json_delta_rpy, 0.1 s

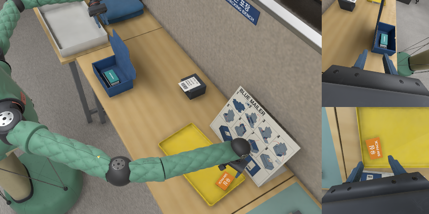R 887 -817 117, 0 1 -100, -36 93 1, 71. L 737 324 238, 0 -79 -62, -100 -1 2, 44. Base. Camera 285 -1200 1421, 30 53 -79, 87 -49 1

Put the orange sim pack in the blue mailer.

{"right": {"position": {"x": 0.0, "y": 0.6, "z": -14.3}, "grip": 0.68}, "left": {"position": {"x": -0.1, "y": 0.3, "z": 0.0}}}
